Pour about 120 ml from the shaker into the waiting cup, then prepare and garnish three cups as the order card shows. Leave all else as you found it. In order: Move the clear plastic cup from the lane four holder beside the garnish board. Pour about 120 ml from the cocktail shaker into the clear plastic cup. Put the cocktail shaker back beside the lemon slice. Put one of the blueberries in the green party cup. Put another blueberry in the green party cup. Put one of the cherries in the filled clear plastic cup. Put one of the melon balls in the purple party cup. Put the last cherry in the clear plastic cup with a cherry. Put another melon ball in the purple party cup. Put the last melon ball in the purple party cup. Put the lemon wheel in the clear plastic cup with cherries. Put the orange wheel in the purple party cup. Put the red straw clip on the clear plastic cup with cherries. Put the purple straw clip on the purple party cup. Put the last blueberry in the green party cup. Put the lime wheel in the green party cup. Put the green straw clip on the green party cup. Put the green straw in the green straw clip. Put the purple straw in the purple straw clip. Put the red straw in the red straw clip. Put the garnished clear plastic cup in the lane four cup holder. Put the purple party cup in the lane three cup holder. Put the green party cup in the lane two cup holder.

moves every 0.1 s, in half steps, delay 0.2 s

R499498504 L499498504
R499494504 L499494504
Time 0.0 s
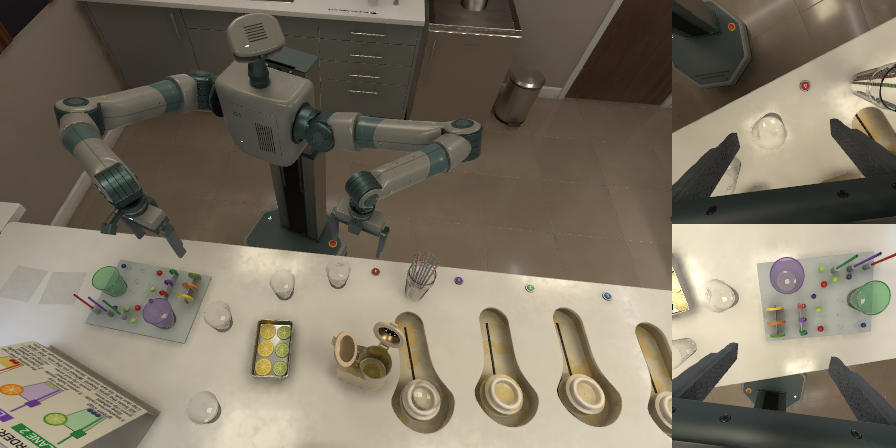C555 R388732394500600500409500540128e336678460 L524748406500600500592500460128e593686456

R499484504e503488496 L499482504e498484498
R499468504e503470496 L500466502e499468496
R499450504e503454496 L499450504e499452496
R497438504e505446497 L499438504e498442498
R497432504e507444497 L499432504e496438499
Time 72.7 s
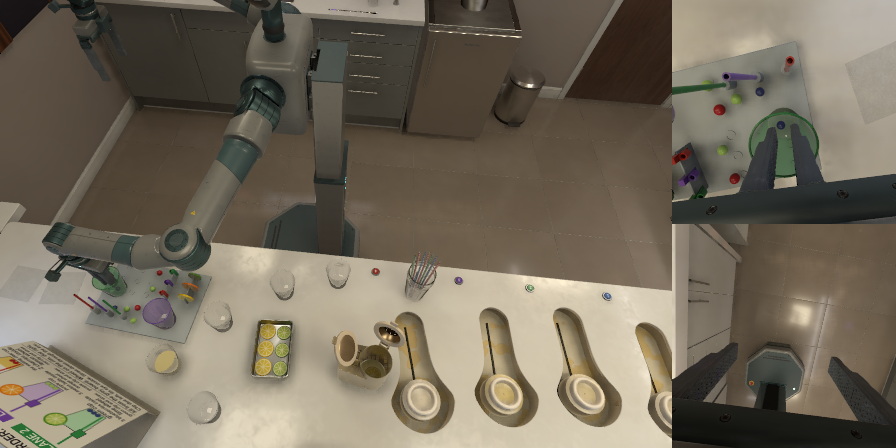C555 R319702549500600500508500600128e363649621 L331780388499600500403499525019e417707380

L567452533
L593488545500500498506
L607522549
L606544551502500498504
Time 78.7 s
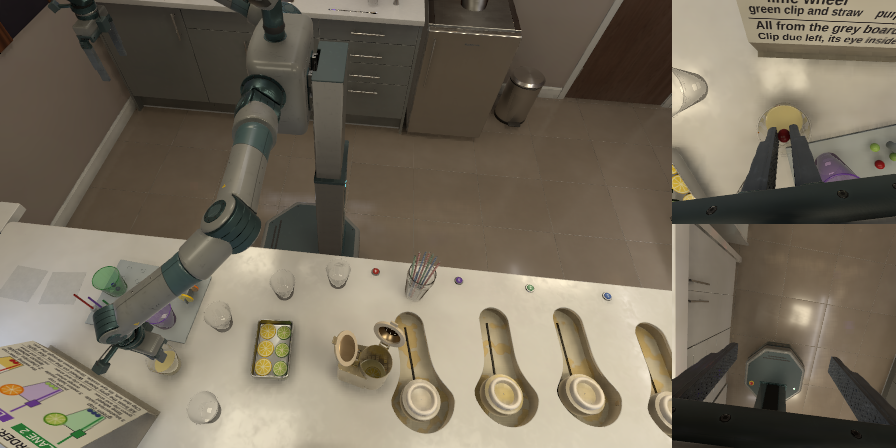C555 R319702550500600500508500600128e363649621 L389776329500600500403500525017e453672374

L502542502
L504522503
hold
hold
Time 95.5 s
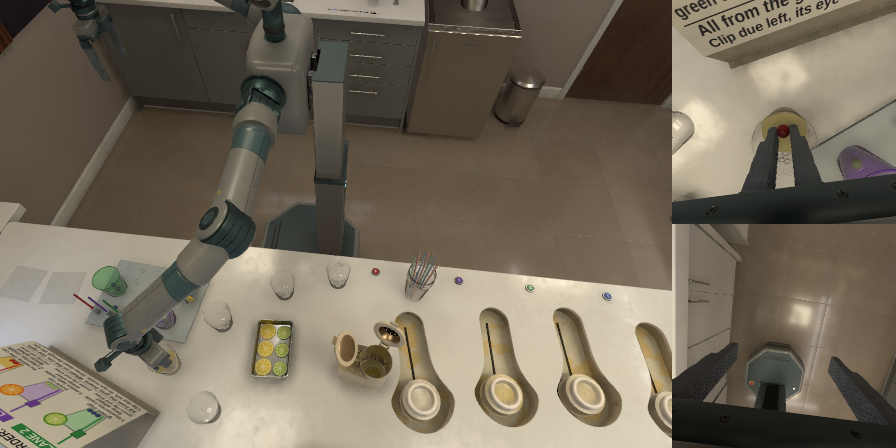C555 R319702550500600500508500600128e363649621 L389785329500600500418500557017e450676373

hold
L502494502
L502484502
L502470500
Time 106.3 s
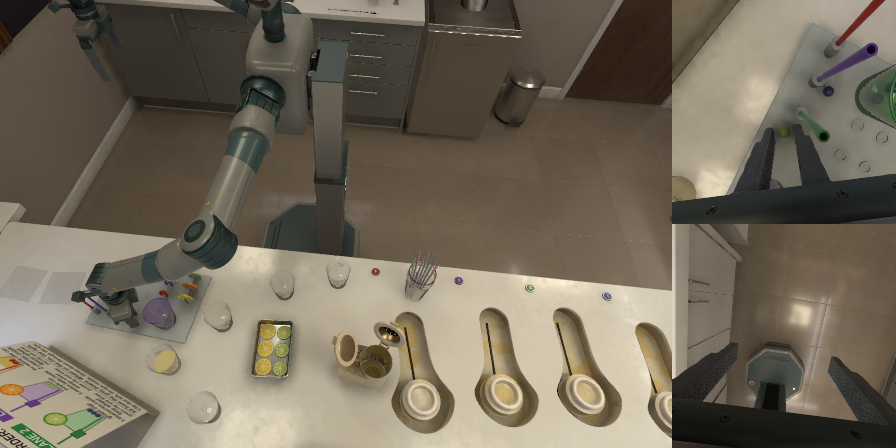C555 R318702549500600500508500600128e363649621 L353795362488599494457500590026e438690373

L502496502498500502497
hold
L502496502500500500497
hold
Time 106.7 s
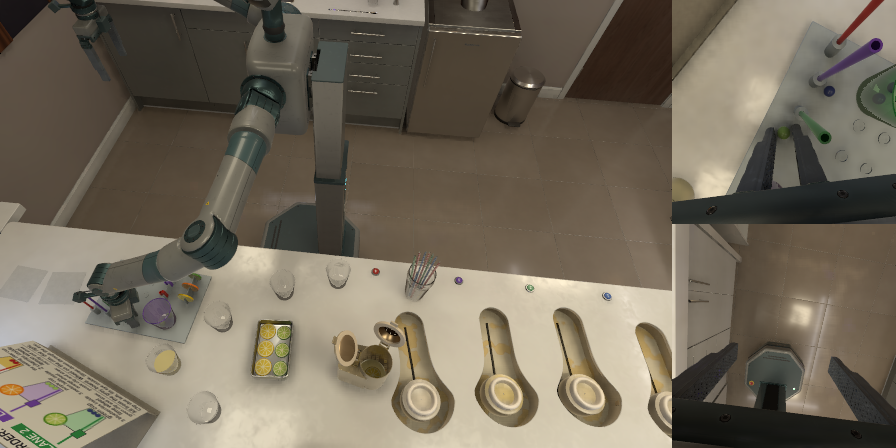C555 R319702550500600500508500600128e363649621 L353795362487599494457500590023e438690373

L502496502500500500497
hold
L504498503500500500497
hold
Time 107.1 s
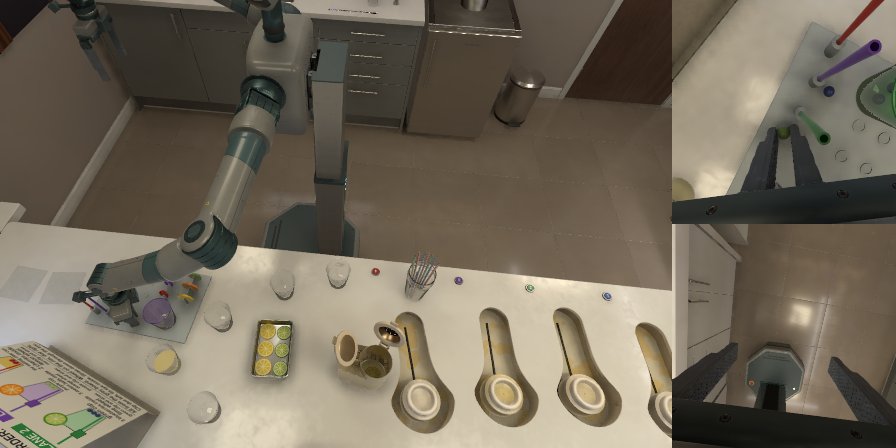C555 R319702549500600500508500600128e363649621 L353795362487599494457500590018e438690373

L504496501
L504486503
L506470503
L509444506500498500500
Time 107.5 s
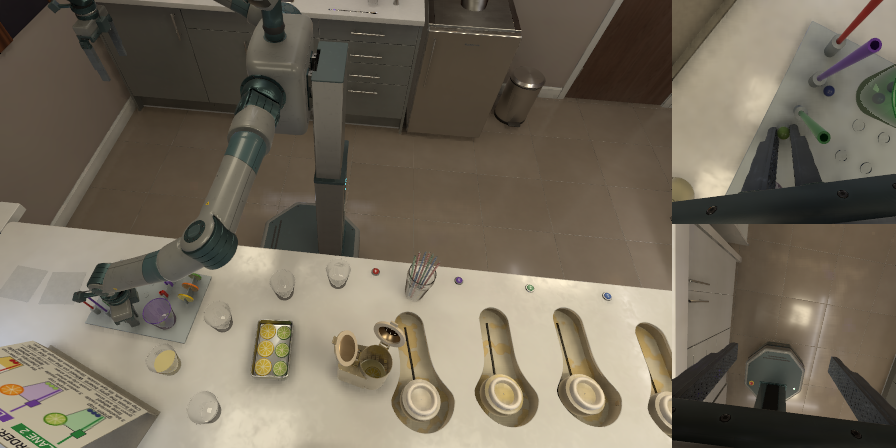C555 R319702550500600500508500600128e363649621 L353795362488599494457500590017e438690373

L513420507500496500500
L520398504502486498500
L526392503505478495500
L538408503507470493500
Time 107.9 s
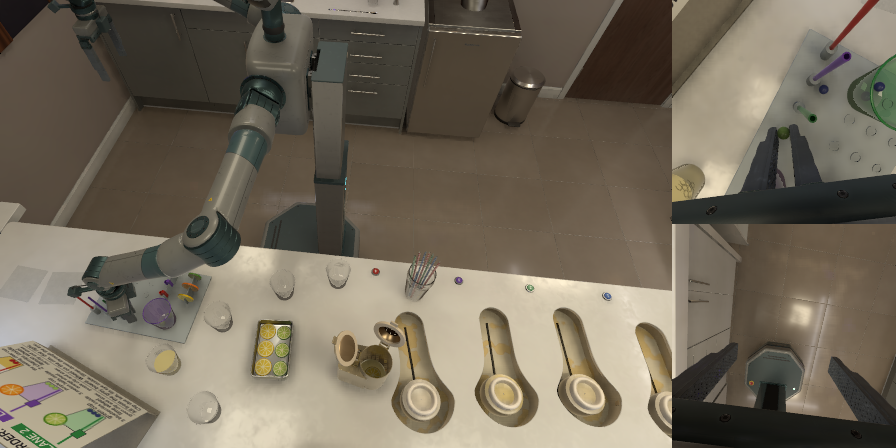C555 R319702550500600500508500600128e363649621 L355783362488599494454500589017e442683373

L548434503507466493500
L556464503508462491500e528476501
L563484502508462491500
L571494502508460491500
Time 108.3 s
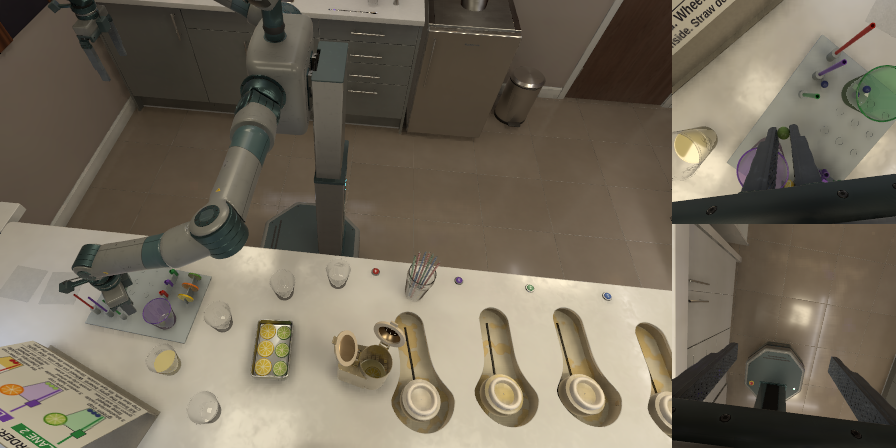C555 R319702550500600500508500600128e363649621 L362770362493600496437499578017e448675373

L575498502506462491500
L565498502503470493500
L550498504503478494500
L530498502
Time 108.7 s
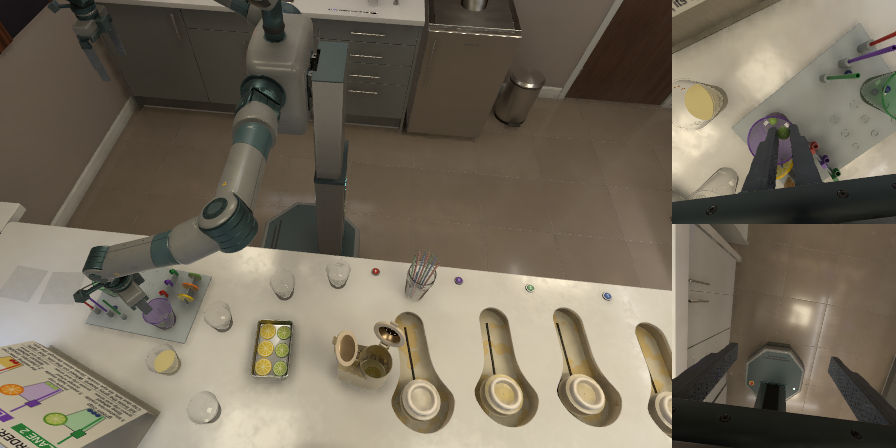C555 R319702549500600500508500600128e363649621 L374769362498600499421499561017e454669374

hold
hold
hold
hold
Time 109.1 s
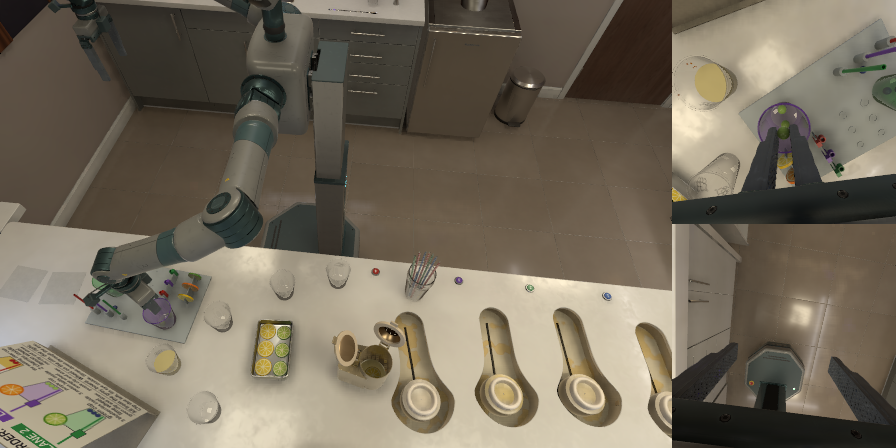C555 R319702550500600500508500600128e363649621 L378770362500600500418500557017e455667375

L502506502
L502516502
L502534502
L502548502
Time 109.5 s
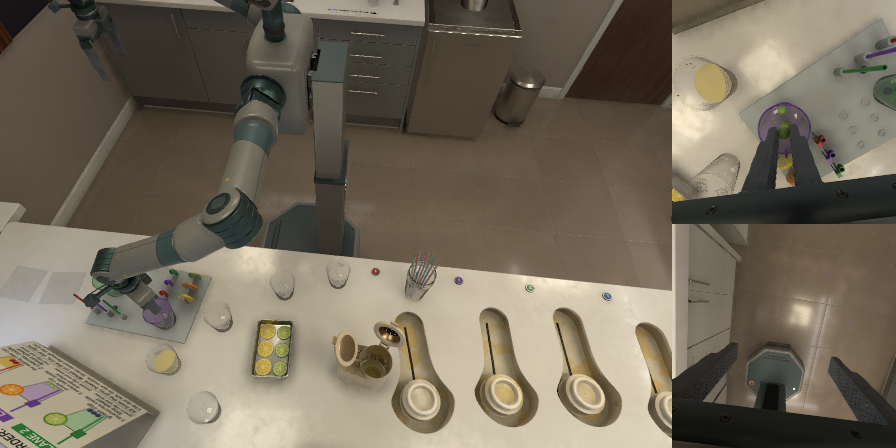C555 R319702550500600500508500600128e363649621 L378771362500600500418500557017e455668374

L502558502
L502556502
L504546503
L504530503
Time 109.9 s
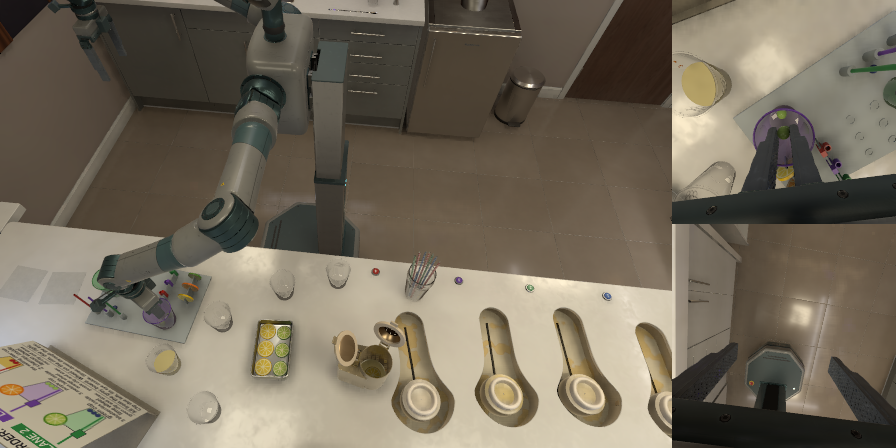C555 R319702549500600500508500600128e363649621 L377781362500600500418500557017e452672374

L504514501
hold
hold
hold
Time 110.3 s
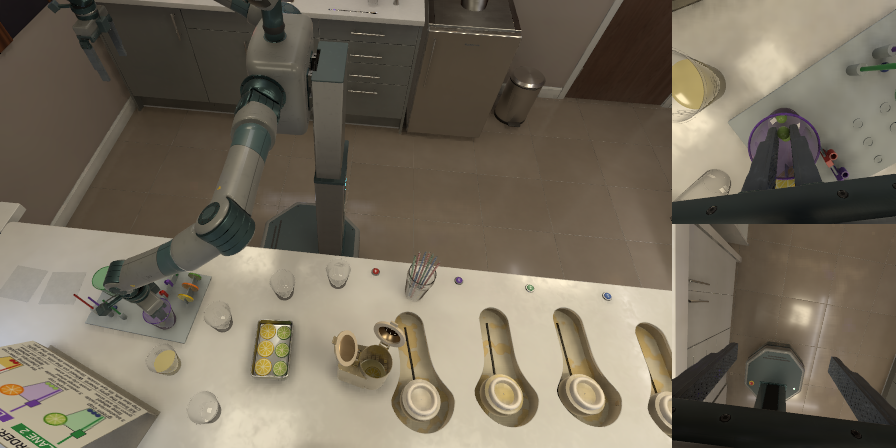C555 R319702550500600500508500600128e363649621 L378785362500600500418500557017e450673373

L502498502500500500505
hold
hold
hold
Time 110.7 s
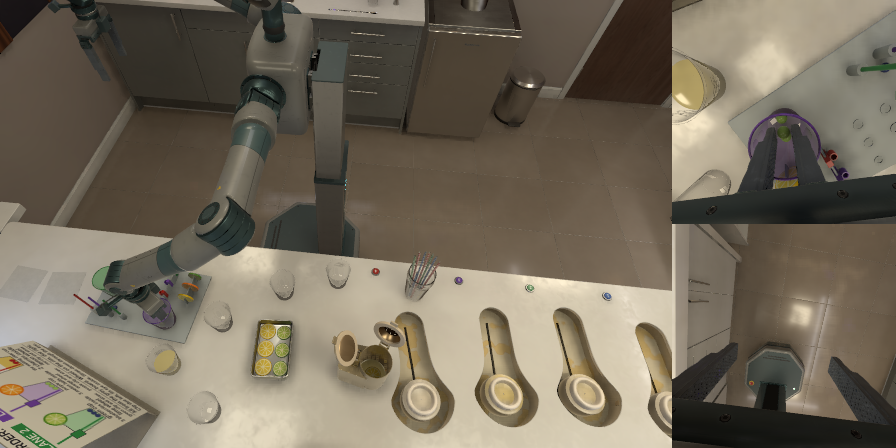C555 R319702550500600500508500600128e363649621 L378785362500600500418500557022e450673373

L502492502
L502480502
L502460502
L502434500
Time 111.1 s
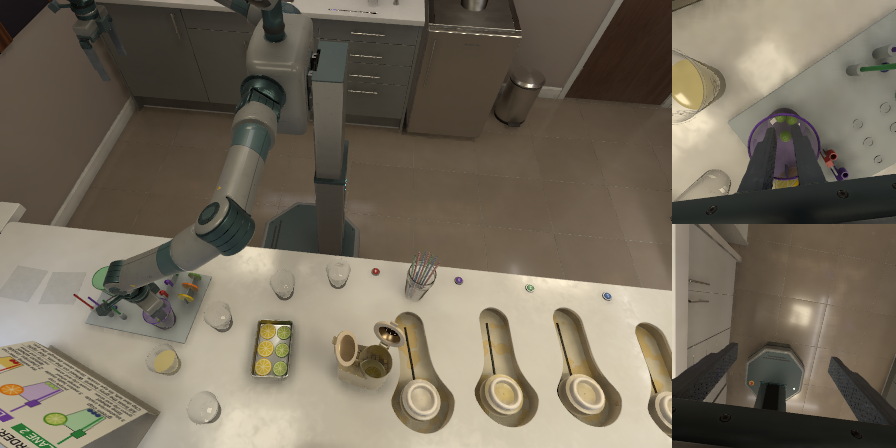C555 R319702549500600500508500600128e363649621 L378784362500600500418500557022e451673373

L507424507500496500500
L515426517500490500500
L528448534500480500507
L538470546500470500500
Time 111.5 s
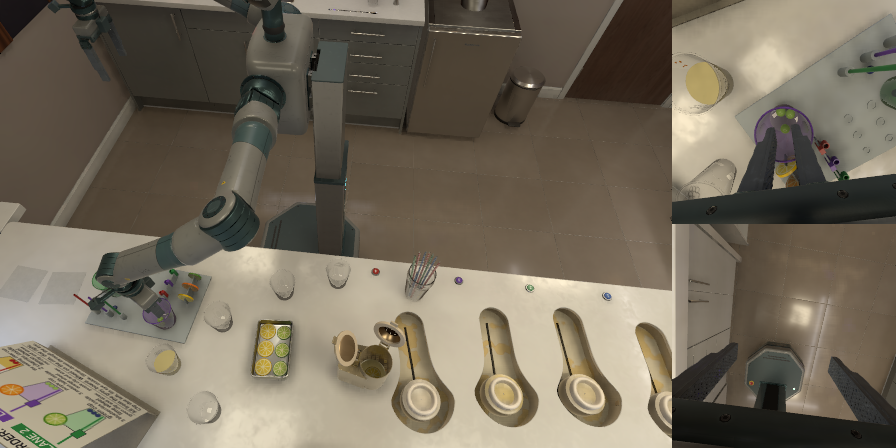C555 R319702550500600500508500600128e363649621 L378773363500600500417500555022e455667374

L545492553500464500516
L545504553500462500500
L541516551502464500515
L538534546502466498500
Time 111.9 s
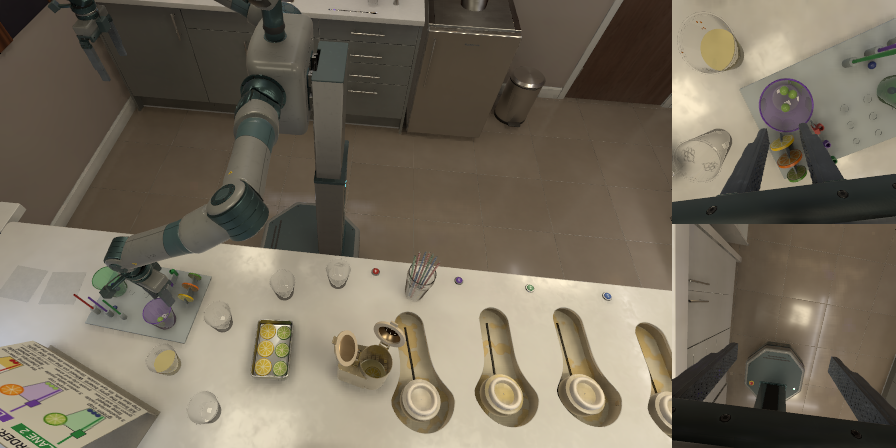C555 R319702550500600500508500600128e363649621 L386770373500600499406500534057e460660376

L531542539502472498503
L522540525500480500500
L512526512500488500500
hold
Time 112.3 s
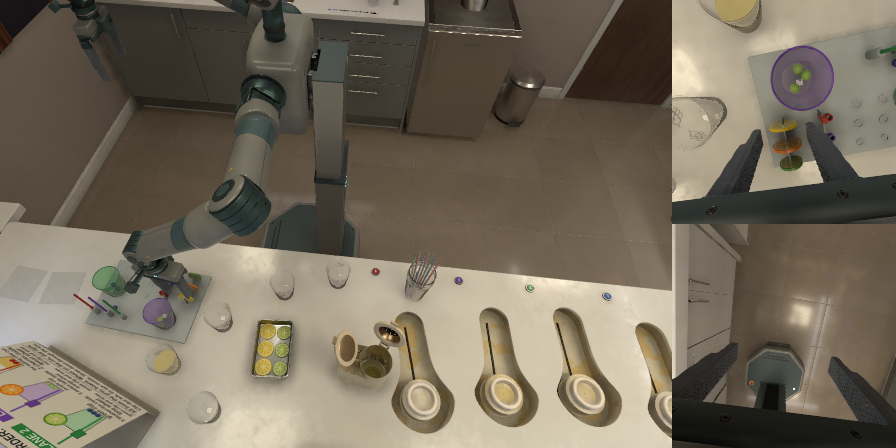C555 R319702550500600500508500600128e363649621 L390776378500600500402500519061e460659377

hold
L502498502
hold
hold
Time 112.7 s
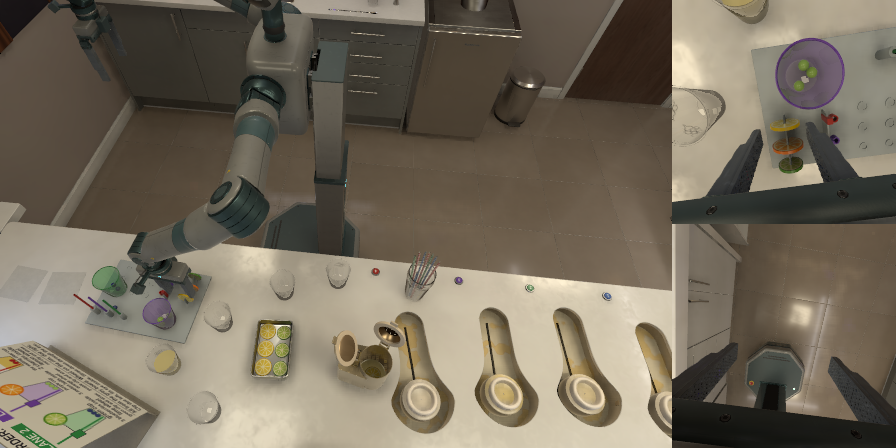C555 R319702550500600500508500600128e363649621 L391778379500600500401500517061e460660376

L502510502
L502522502500500500497
L502538502
L500546500
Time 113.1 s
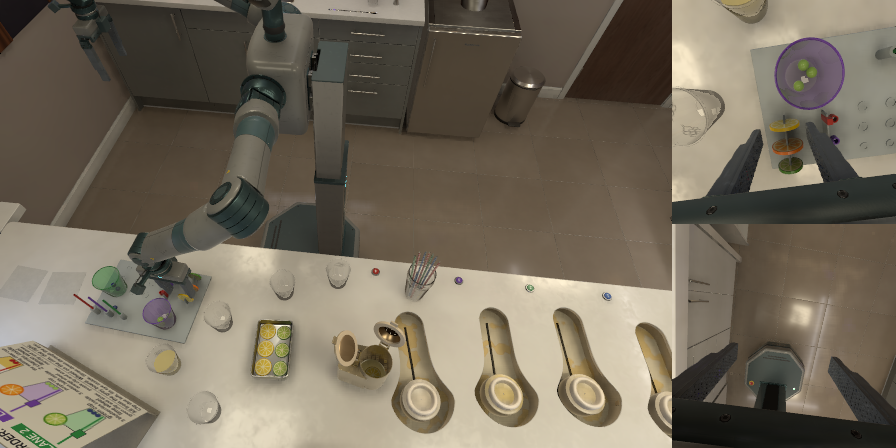C555 R319702550500600500508500600128e363649621 L391780379501600500401501517058e459661376

L502546502
L502536502
L502520502
hold
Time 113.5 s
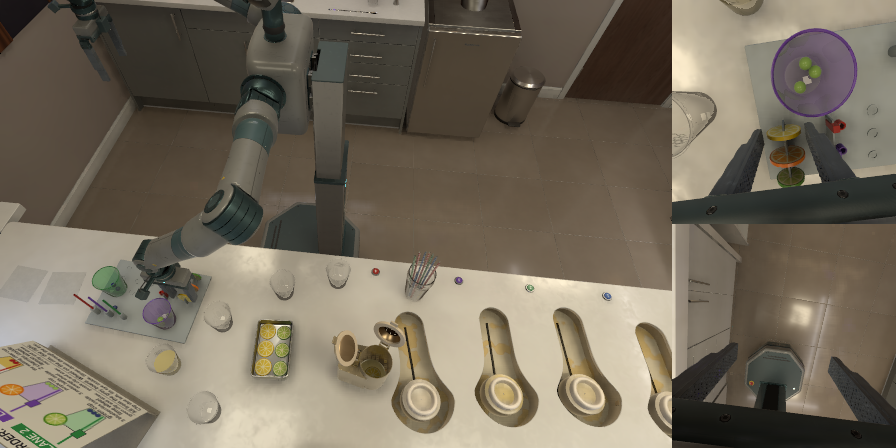C555 R319702549500600500508500600128e363649621 L391788379501600500401501517058e455665375

hold
L504498503500500502497
hold
L502498500500500502497
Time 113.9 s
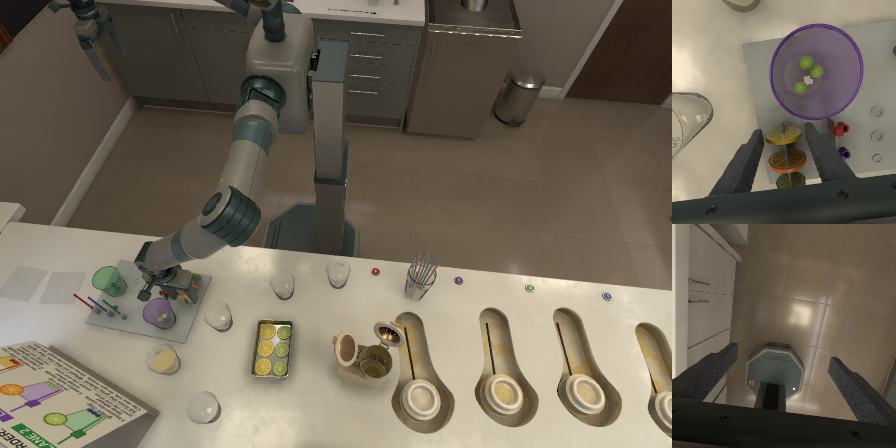C555 R319702550500600500508500600128e363649621 L391790379500600500401500517055e455666375

hold
L502496500500500500497
hold
L502496502500500500497
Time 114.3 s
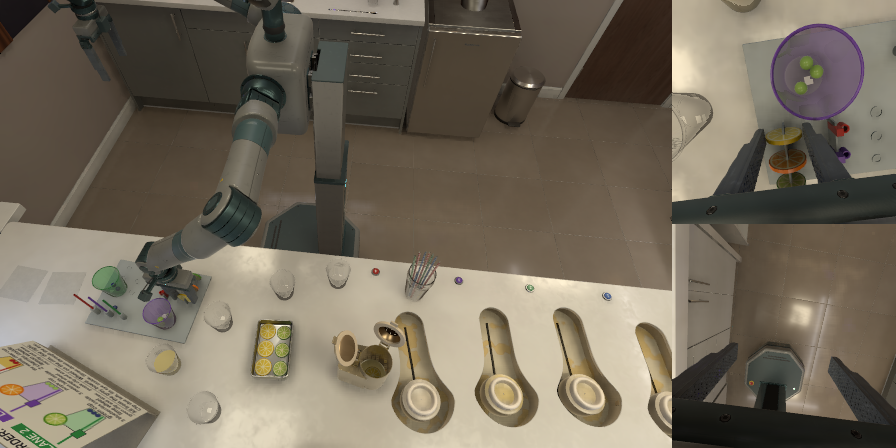C555 R319702550500600500508500600128e363649621 L391790379500600500401500517050e455666375

hold
L502496502
L502486502
L502468502
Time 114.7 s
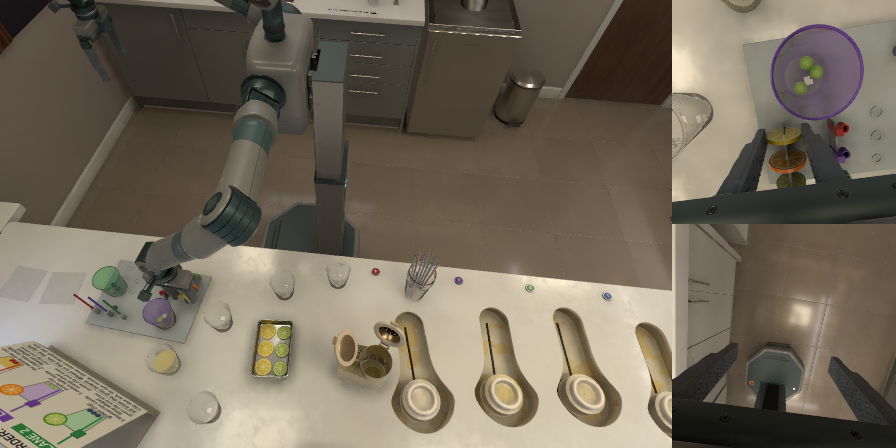C555 R319702550500600500508500600128e363649621 L391790379500600500401500517048e455666375

L500440498e521482506
L500416490498500500500e531474508
L496398471498498498500
L491396449499496496500
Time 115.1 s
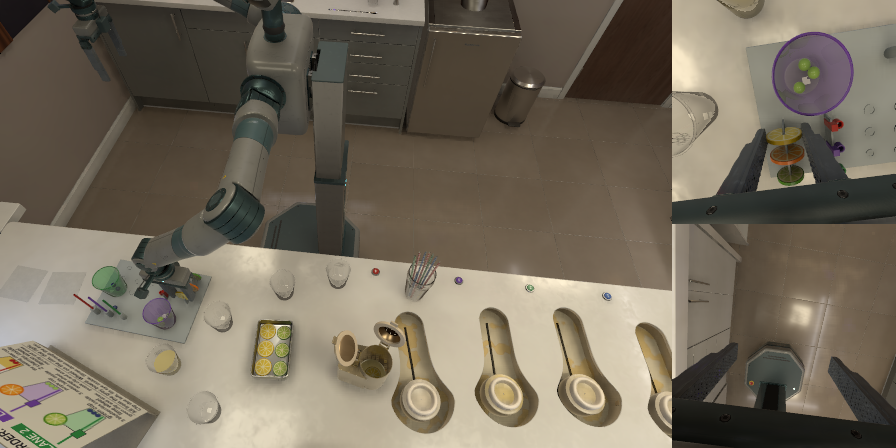C555 R319702549500600500508500600128e363649621 L390781378500600500401500517048e459662376

L484418428501496494500
L479446410501496494500
L476472393499496494500
L472488382497496493500
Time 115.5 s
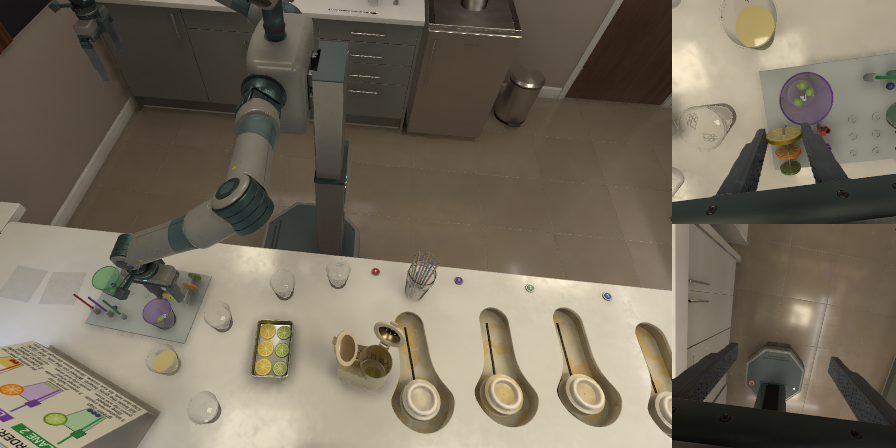C555 R319702550500600500508500600128e363649621 L387766366503600500401503515048e461659377

L473496379497494493500
L473498379497494493500
L475502387497494493500
L480508404497496493500
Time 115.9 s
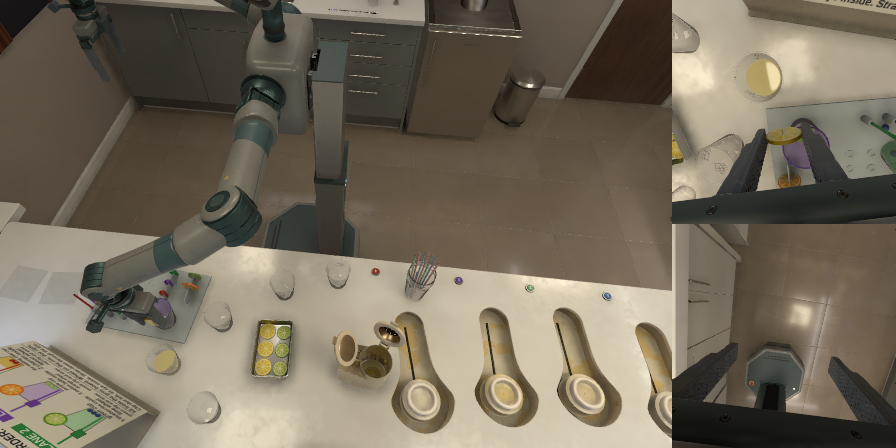C555 R319702549500600500508500600128e363649621 L382764344507600500401507512048e452669374

L488520435
L495526462496498497500
L501520484
L503508496496500499500
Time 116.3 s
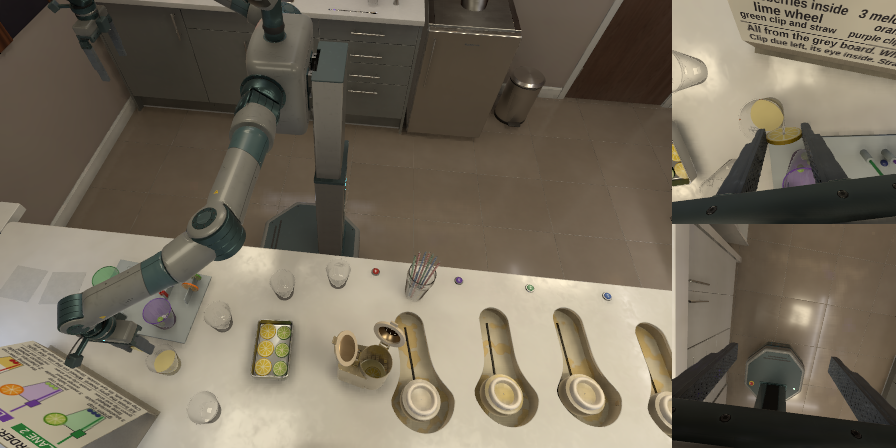C555 R318702549500600500508500600128e363649621 L379767331510599500401510510048e444679373

hold
hold
hold
L504506501
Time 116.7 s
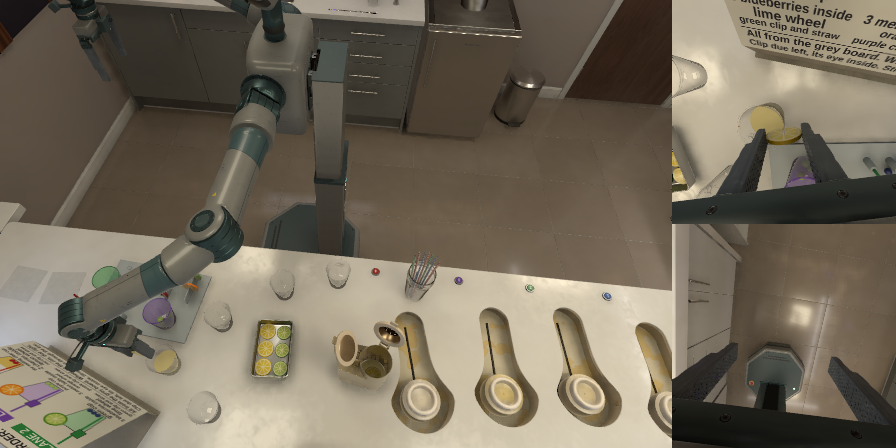C555 R319702550500600500508500600128e363649622 L379769330511599499401511509048e443680373

L506516501
L506528503
L506536503
L506536503
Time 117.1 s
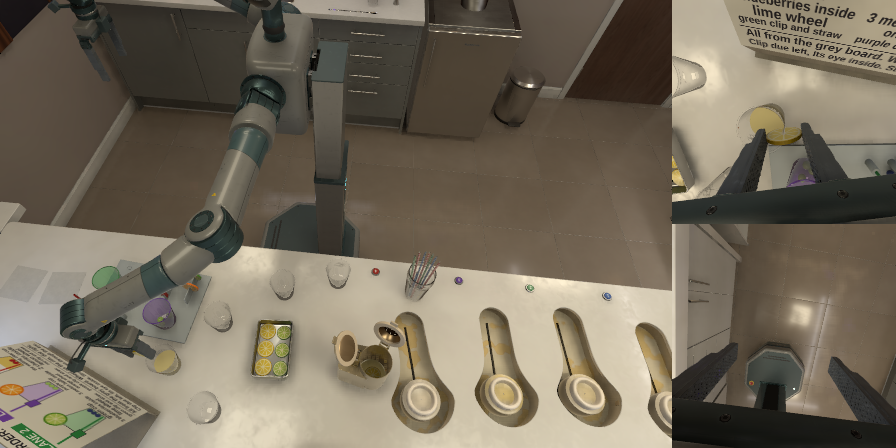C555 R319702549500600500508500600128e363649621 L379772330511599499401511509048e443681373

L506532501
L506518501
hold
L504498503
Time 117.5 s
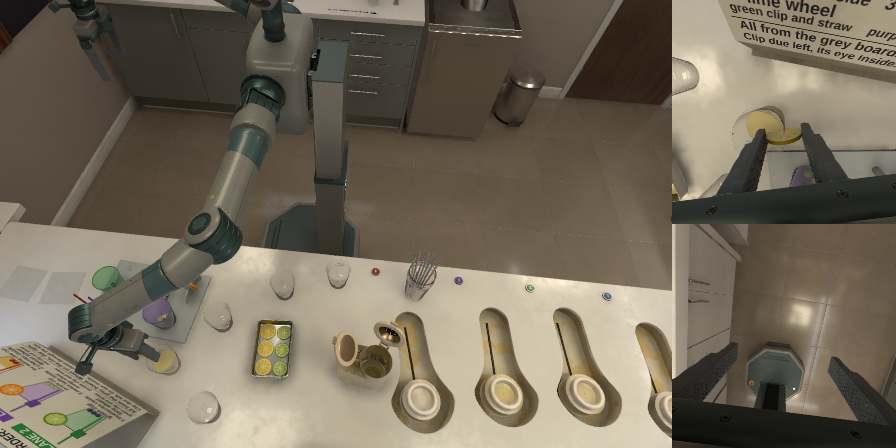C555 R319702549500600500508500600128e363649621 L380778330511599499401511509048e442683373

hold
hold
hold
L504498503500500500510
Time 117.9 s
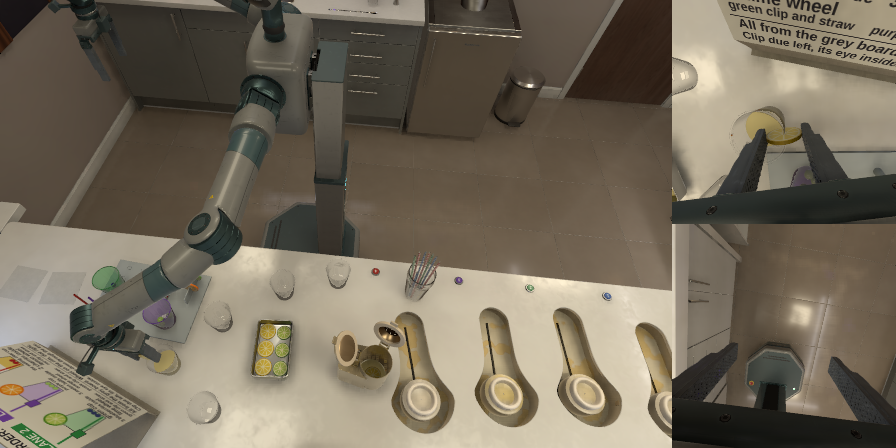C555 R319702550500600500508500600128e363649621 L380778330511599499401511509048e442683373

hold
hold
hold
L502496502
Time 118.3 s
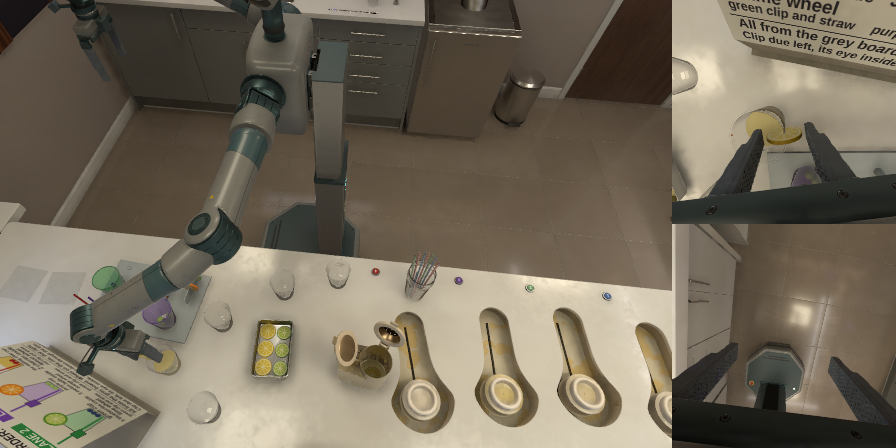C555 R319702550500600500508500600128e363649621 L380778330511599499401511509058e442683373

L500486502
L499472504
L501452515
L504438531500502502500
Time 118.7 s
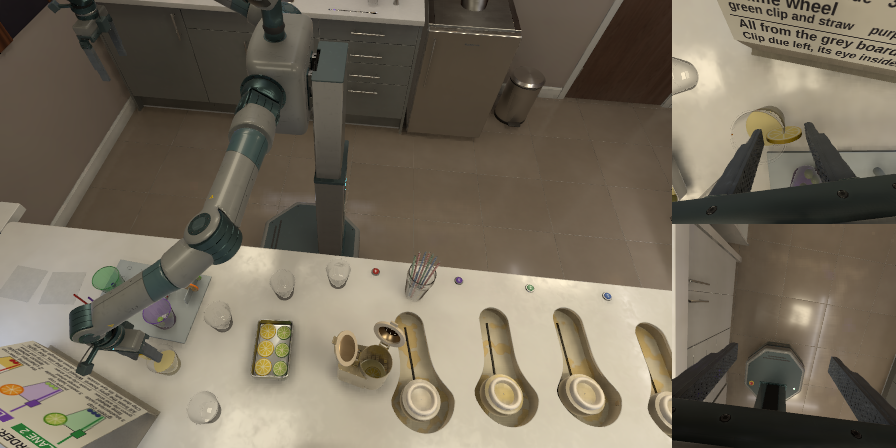C555 R319702549500600500508500600128e363649621 L379776330511599499401511509058e442682373

L514444566499502504500
L523460600501504506503
L531476624503504507500
L532486628503504507500
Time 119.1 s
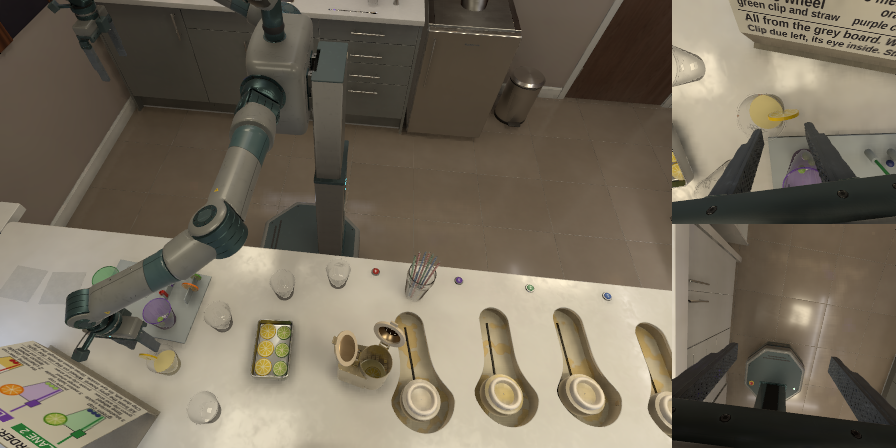C555 R319702549500600500508500600128e363649622 L381767340509600498401509511061e449672374

L530496628503504507500
L530506626503504507500
L529520624503506507500
L530532620503506507503
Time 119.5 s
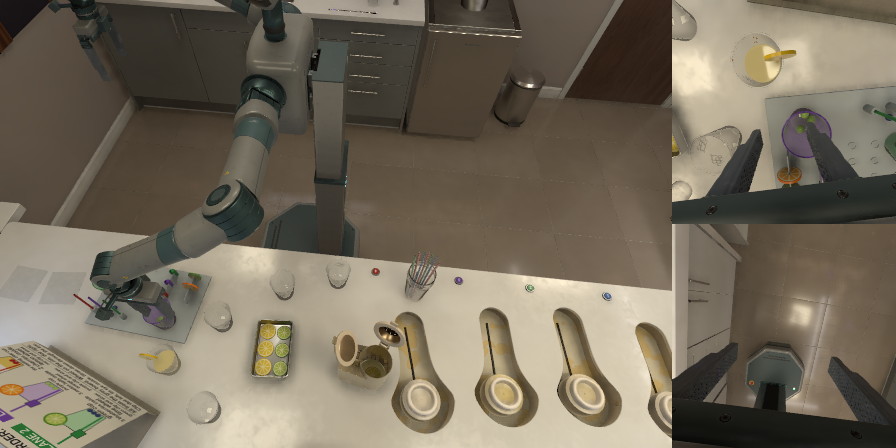C555 R319702550500600500508500600128e363649621 L386766362505600498401505514061e458660376

L528546609503504505500
L524550596503504505500e499516496
L518544575e491518494
L512532551504502503500e493516495
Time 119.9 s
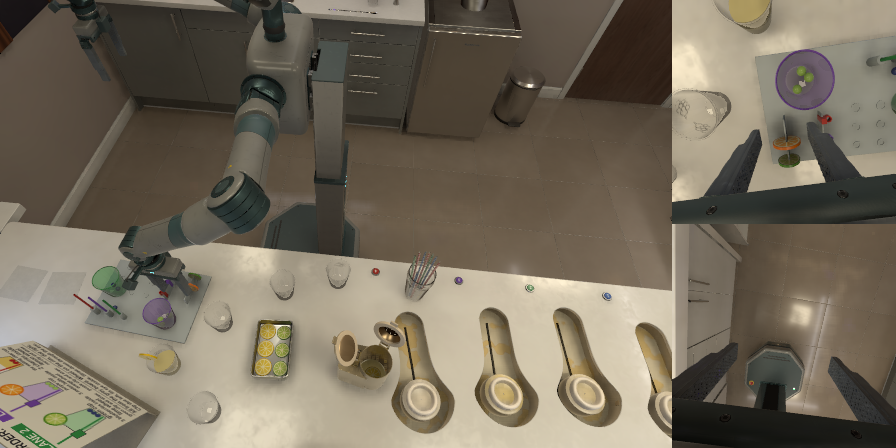C555 R319702550500600500508500600128e363649621 L391774382502600498401502517064e460658377

L507516528
L504506513
hold
hold
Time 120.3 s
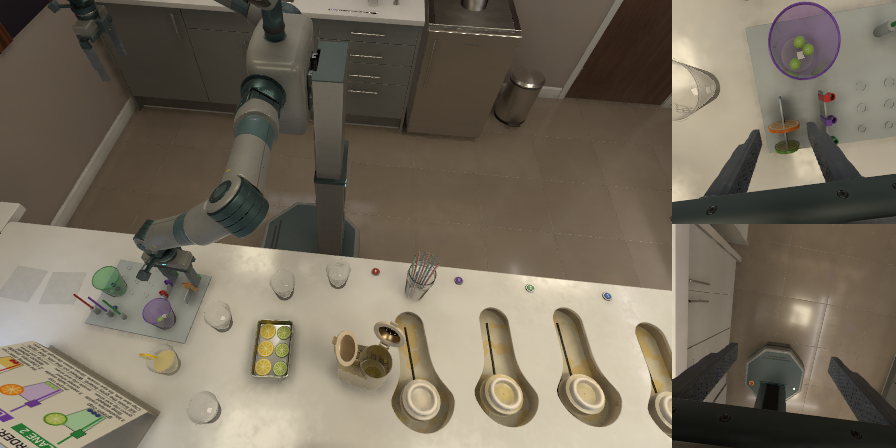C555 R319702549500600500508500600128e363649621 L392778388500600500402500517064e459660377

hold
L504508503
L504522503500500502497
L504538503
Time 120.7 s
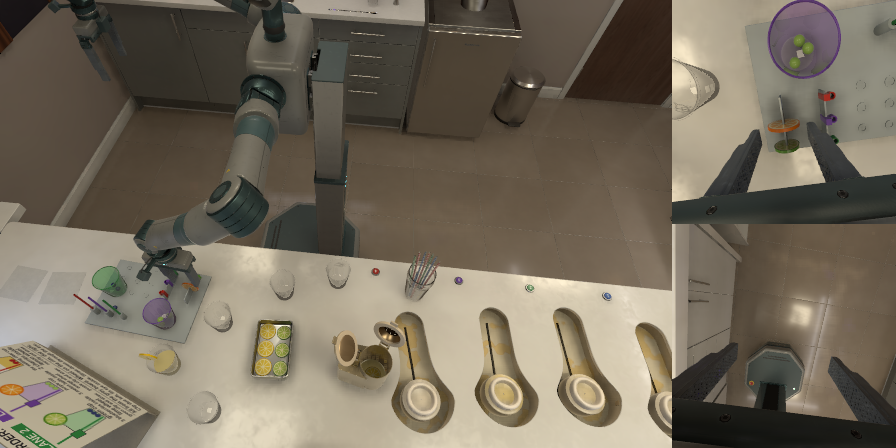C555 R319702550500600500508500600128e363649621 L392779388500600500402500517064e459660376

L502546500
L502544500
L502536502
L504520503
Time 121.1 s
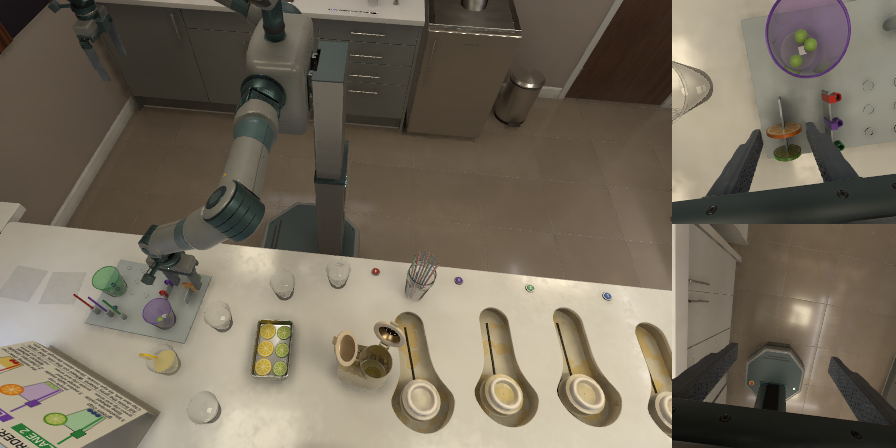C555 R319702550500600500508500600128e363649621 L392787388500600500402500517061e456664375

L504508503
hold
L502498502500500500497
hold
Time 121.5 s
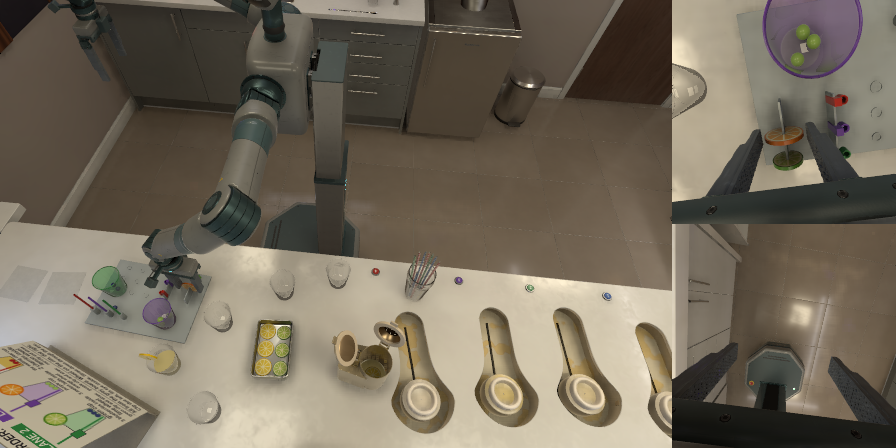C555 R319702550500600500508500600128e363649621 L392790388500600500402500518061e455665375

L502498502500500500497
hold
L504496503500500500497
hold
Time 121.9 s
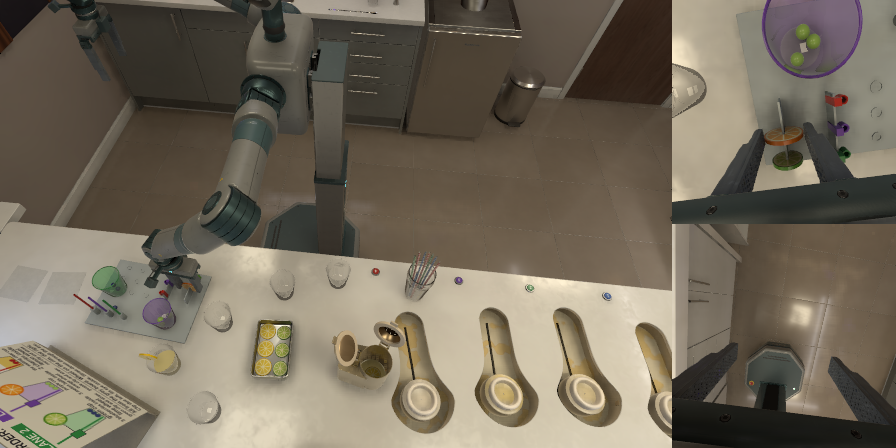C555 R319702549500600500508500600128e363649621 L392790388500600500402500518055e455665375

L502496500500500500497
L502498500
L502496502
L502488502
